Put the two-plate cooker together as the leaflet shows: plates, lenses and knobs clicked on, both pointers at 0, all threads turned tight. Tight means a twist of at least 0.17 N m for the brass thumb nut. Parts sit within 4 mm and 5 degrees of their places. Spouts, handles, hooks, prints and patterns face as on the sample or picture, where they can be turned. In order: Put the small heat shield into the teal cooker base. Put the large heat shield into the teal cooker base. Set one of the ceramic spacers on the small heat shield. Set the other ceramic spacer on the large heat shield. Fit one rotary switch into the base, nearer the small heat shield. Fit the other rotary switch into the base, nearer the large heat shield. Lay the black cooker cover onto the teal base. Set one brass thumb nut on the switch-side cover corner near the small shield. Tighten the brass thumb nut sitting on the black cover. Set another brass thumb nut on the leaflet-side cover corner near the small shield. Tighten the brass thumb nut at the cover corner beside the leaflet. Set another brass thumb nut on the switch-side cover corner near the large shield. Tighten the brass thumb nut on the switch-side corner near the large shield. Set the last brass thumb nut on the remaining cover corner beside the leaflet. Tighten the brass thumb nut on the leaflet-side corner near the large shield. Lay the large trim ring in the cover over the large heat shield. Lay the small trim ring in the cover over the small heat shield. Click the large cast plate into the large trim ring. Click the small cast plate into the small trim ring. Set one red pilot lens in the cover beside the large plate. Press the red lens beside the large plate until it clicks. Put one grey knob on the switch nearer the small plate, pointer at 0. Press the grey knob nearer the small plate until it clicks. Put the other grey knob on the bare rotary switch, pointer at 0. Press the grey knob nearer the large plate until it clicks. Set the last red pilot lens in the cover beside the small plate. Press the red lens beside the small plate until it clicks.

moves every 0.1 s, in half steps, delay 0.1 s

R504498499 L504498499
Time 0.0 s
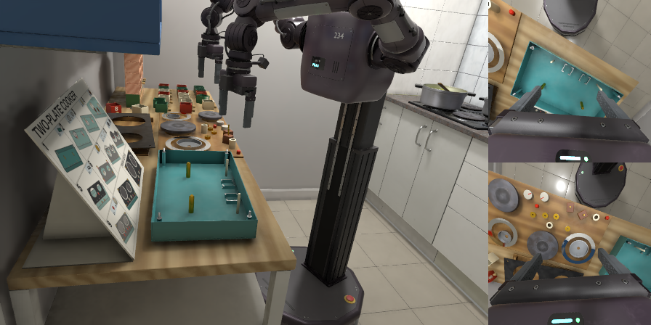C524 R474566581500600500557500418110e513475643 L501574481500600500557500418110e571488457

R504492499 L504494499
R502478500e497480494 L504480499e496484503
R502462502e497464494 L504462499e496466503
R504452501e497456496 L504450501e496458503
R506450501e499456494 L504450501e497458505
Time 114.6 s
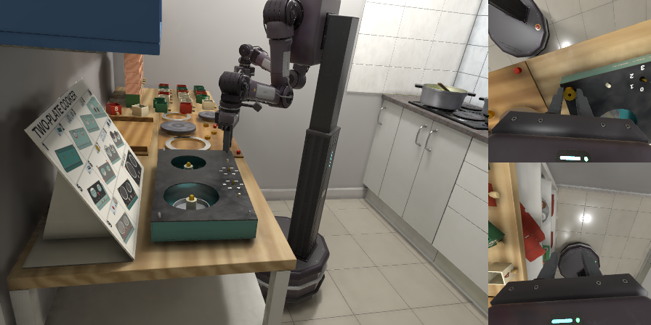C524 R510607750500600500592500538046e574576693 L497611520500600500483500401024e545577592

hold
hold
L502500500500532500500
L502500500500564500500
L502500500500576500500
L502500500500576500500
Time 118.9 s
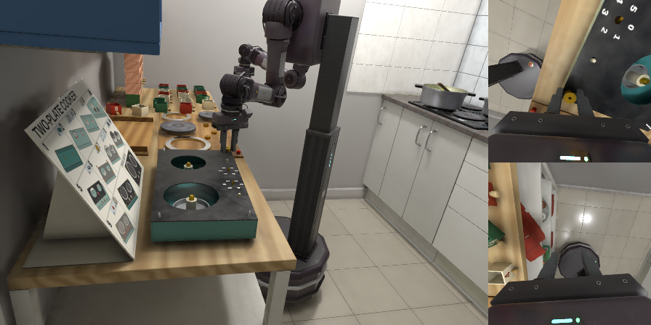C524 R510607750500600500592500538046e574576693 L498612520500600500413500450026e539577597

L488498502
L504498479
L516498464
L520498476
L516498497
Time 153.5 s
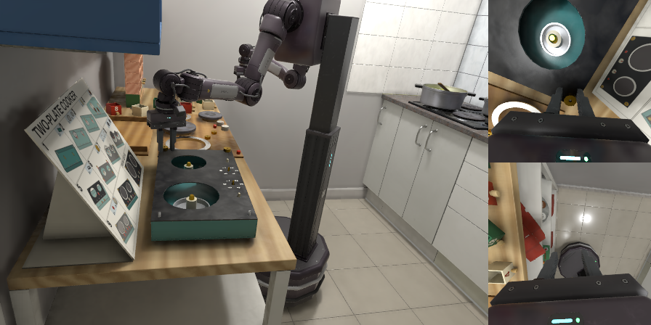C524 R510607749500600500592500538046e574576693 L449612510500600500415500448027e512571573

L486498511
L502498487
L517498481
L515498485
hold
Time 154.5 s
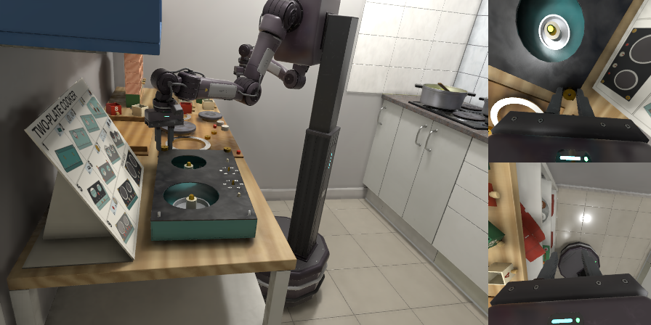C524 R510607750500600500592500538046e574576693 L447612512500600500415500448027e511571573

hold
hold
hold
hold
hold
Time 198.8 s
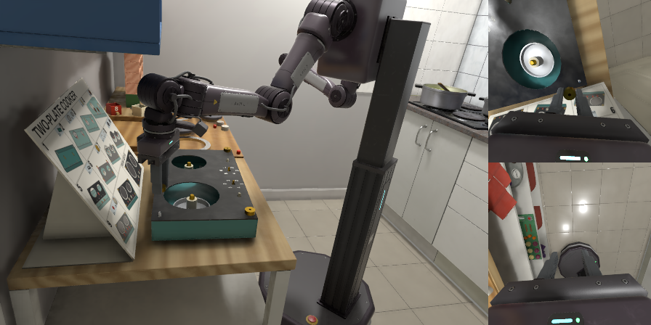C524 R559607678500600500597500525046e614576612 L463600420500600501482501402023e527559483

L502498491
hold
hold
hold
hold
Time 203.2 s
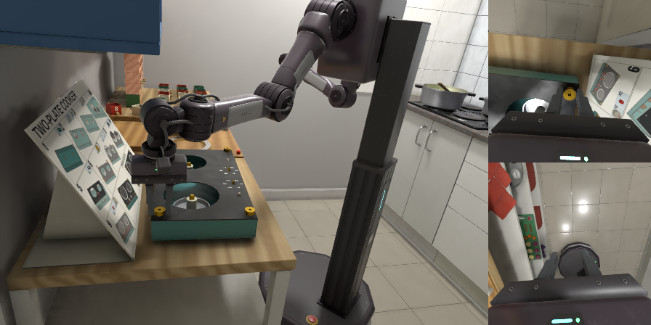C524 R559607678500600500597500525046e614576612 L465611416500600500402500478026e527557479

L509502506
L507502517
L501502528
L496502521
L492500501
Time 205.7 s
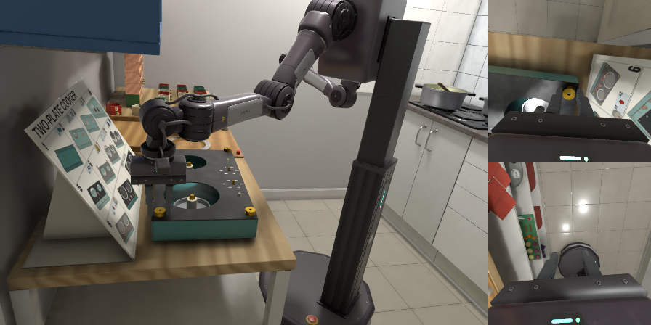C524 R559607679500600500597500525046e614576612 L465611414500600500402501478027e527555477

L506498531
L494494556
L489496541
L489496508
L500498467
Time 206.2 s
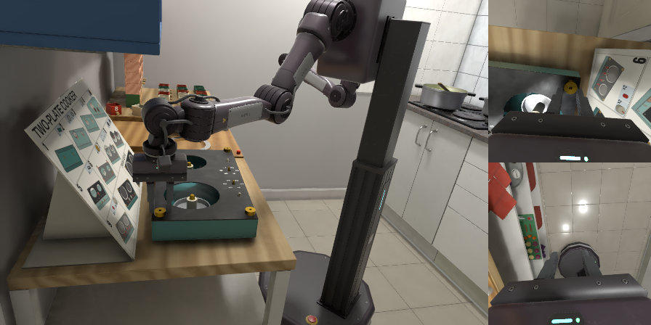C524 R559607679500600500597500525046e614576612 L464612420500600500402500478026e528559482

L512500447
L512500457
L514500489
L506498531
L494494556
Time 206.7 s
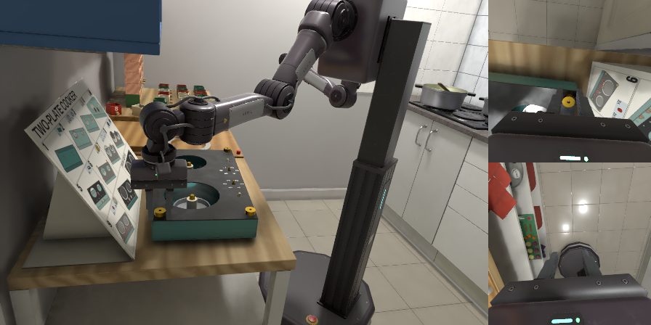C524 R559607678500600500597500525046e614576612 L466612412500600501402500478026e527555476

L489494541
L489496508
L498500468
L510502447e496474468
L515500459e503488483
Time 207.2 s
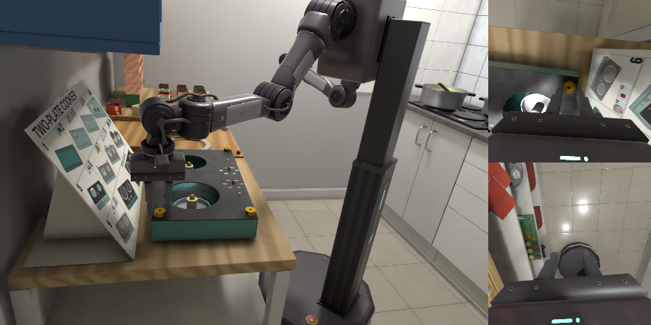C524 R559607679500600499597500525046e614576612 L464611418501600500402501478027e527557479

L515500491
L506500529
L496496554
L489496541
L490496512
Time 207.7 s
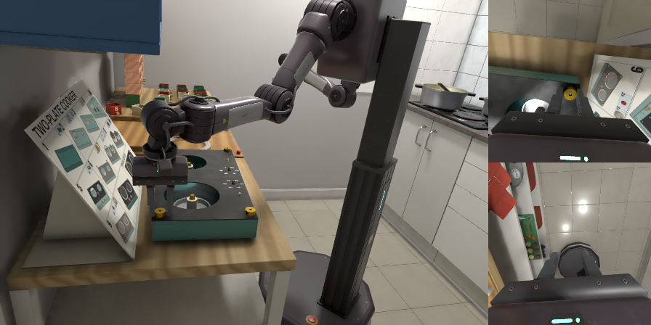C524 R558607678500600500597500525046e614576612 L465612418500600500402500478027e528559482

L501498484
L511500471
L508500478
hold
L502496502
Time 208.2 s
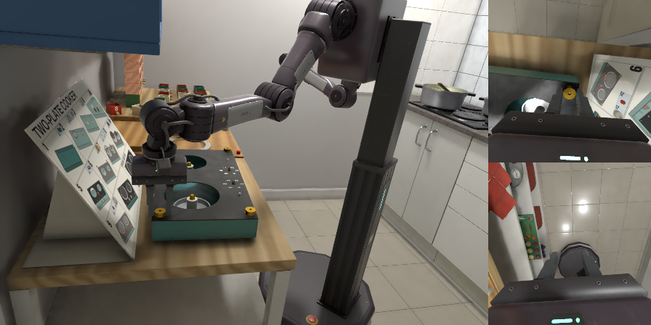C524 R559607678500600500597500525046e614576612 L465612416500600500402500478026e527557479

hold
hold
L509496502
L511496504
L507496517
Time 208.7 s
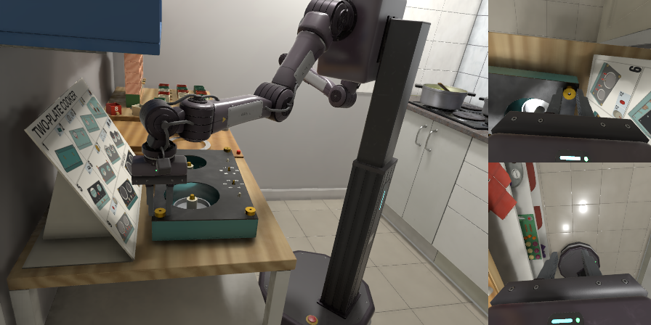C524 R559607678500600500597500525046e614576612 L465611416500600500402500478026e528558480

L501496528
L494498523
L491498506
L499498472
L510500447
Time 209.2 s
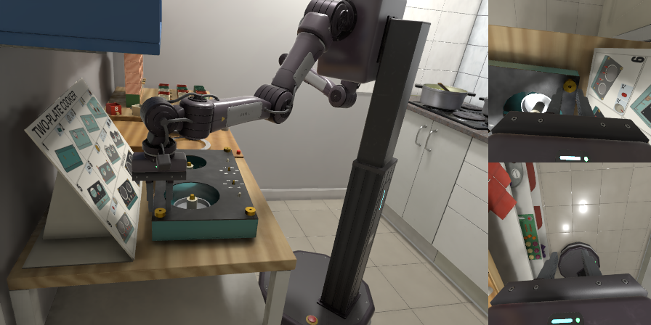C524 R559607679500600500597500525046e614576612 L463611420500600500402500478026e527559482

L516498456
L517498485
L509500527
L495496552
L490496543
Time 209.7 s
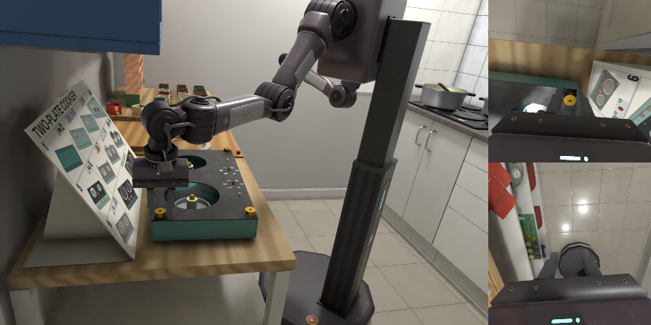C524 R558607677500600500597500525046e614576612 L466612414500600500402500478027e528557479

L490496512
L497498474
L508500454
L515498463
L516498487
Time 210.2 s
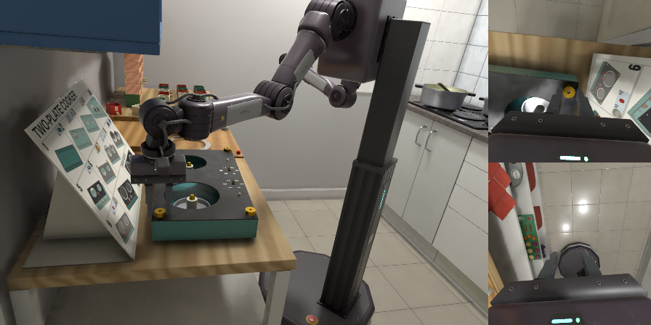C524 R559607679500600500597500525046e614576612 L465611414500600500402500478026e527555477

L507500513
L495496525
L496496521
hold
hold
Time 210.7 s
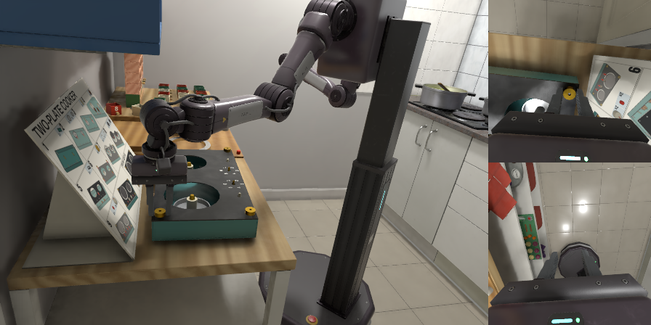C524 R559607679500600500597500525046e614576612 L465611416500600500402500478026e527557480

hold
hold
hold
L503496504
hold
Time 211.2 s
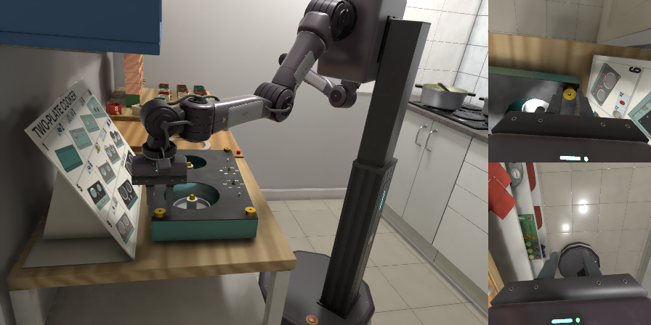C524 R559607678500600500597500525046e614576612 L465611416500600500402500478026e527557480

hold
hold
L504498497
L504498497500500502487
L504498497
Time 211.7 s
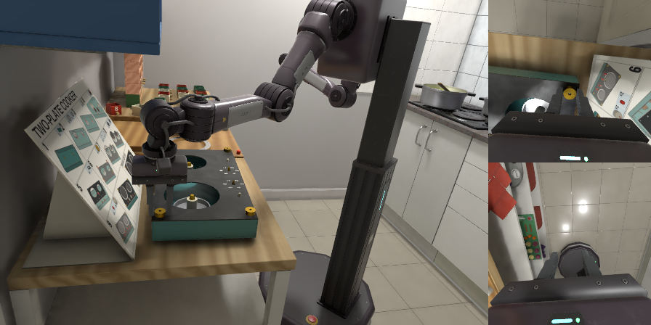C524 R559607678500600500597500525046e614576612 L465611416500600500402500478026e527557480

hold
hold
hold
L502498502
L502498502500506500500
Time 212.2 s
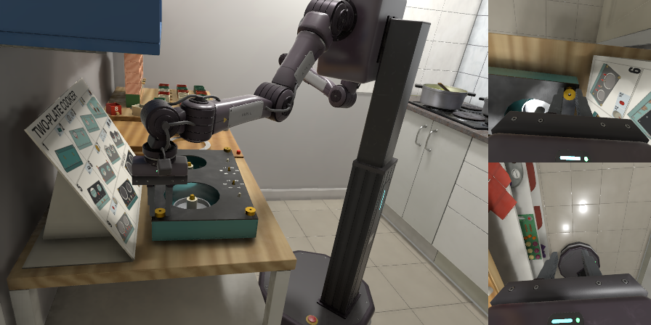C524 R559607678500600500597500525046e614576612 L465611416499600500402499478022e527557479

L502498502500536500500
L502498502500568500500
L504498501498582500500
L504498501498584500510
L504498501500586500500
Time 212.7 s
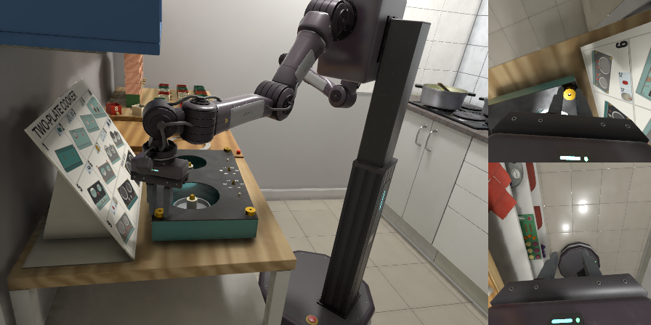C524 R559607678500600500597500525046e614576612 L465611416499600500404499527022e527556478

L504498499500572500500
L504498499500504500500
L504498501500432500500
L502498502500398500500
L500496502500392500500
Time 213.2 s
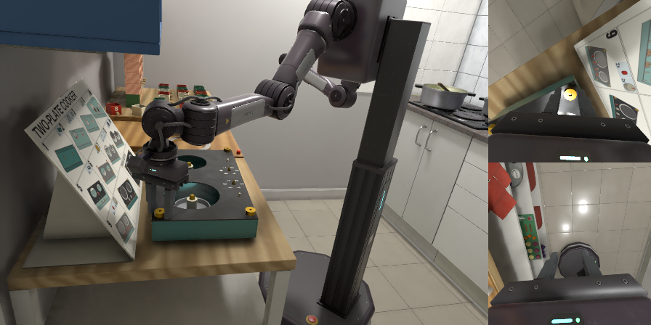C524 R559607678500600500597500525046e614576612 L465612416500600500404500528032e527555476

L502498502500392500500
L504498499500392500500
L504498501500392500500
L502496502500392500500
L502498502500392500500
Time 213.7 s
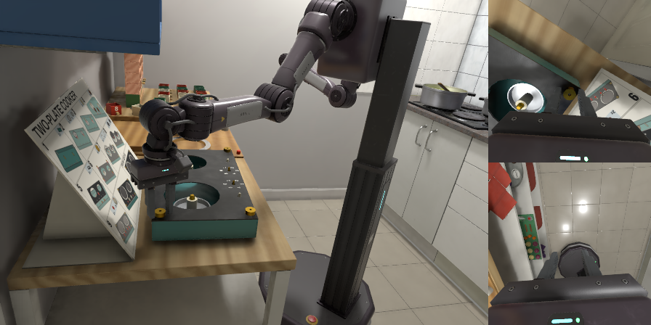C524 R559607678500600500597500525046e614576612 L465612416500600500427500431032e527558481

L502498500500392500481
L502498500500390500500
L502498500500406500500
L502498502500484500500
L504498501500568500500
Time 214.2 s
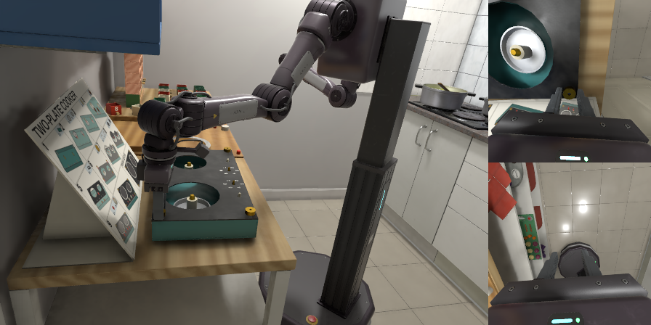C524 R559607678500600500597500525046e614576612 L465612416500600500510500400024e526558482

L504498499500606500500
L504498499498612500500
L504498499498612500500
L504498499500614500500
L502498500500614500500e498492490
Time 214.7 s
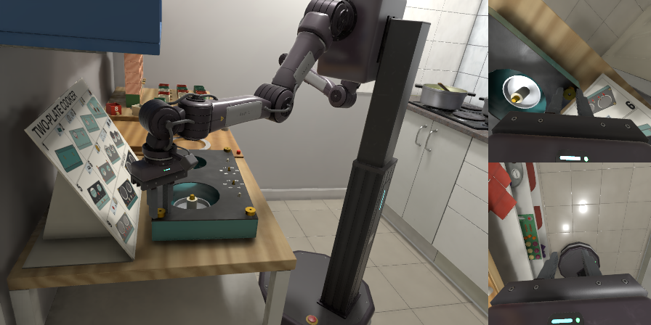C524 R559607678500600500597500525046e614576612 L465612416500600500424500435025e528558481

L502498500500612502500
L502498502500610500500
L502498502500612500508
L504498499500612500500
L504498499500596500500
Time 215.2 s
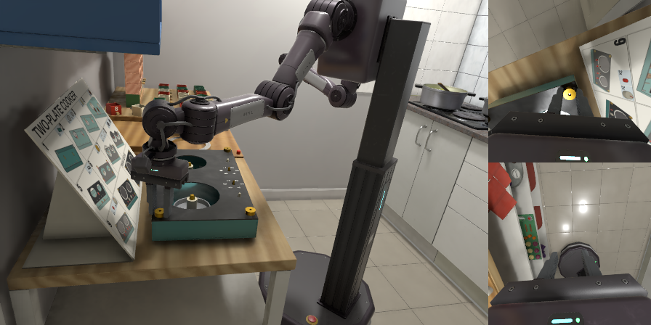C524 R559607678500600500597500525046e614576612 L465612416500600500406500534024e527556477

L504498501502518500500
L504496501502438500500
L502496502500400500500
L502496502500392500500
L504498501500390500500
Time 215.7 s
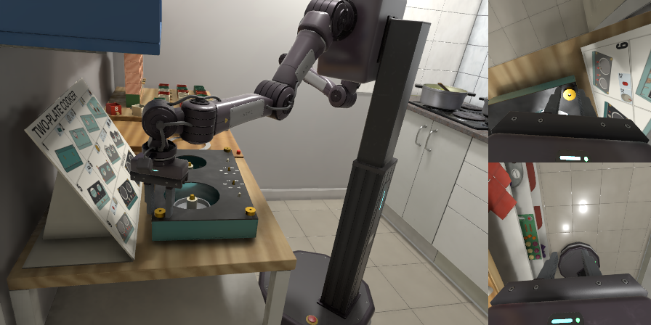C524 R559607678500600500597500525046e614576612 L465611416500600500400500508032e527555477

L502498502500392500500
L502500502500392500500
L502498500500392500500
L504498501500392500500
L502498502500392500481
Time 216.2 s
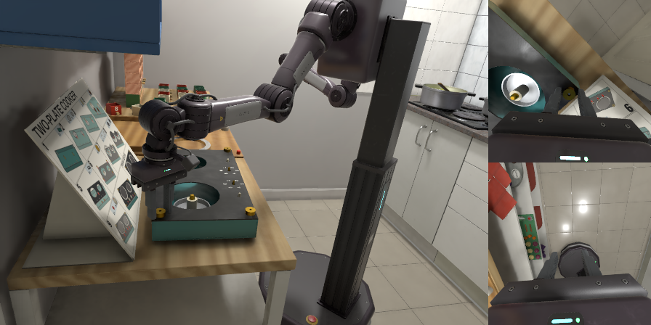C524 R559607678500600500597500525046e614576612 L465612416499600501443500418032e527558481

L502498502500392498500
L502496500500398498500
L502498500500438500500
L504498499500478500500
L504498499500496500500
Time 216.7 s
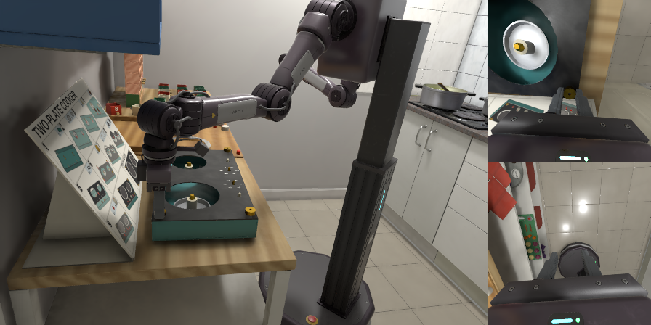C524 R559607678500600500597500525046e614576612 L465612416500600500519500402023e526558482

hold
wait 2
L504498499500532500500
L504498499500562500500
L504498499500492500500
hold
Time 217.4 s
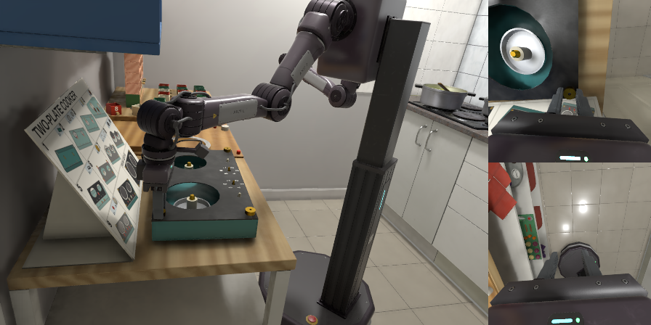C524 R559607678500600500597500525046e614576612 L465612416500600500499500400025e526558482

L502498500
hold
hold
L502498500500508500500
L502498500500518500500
L502498500500524500500
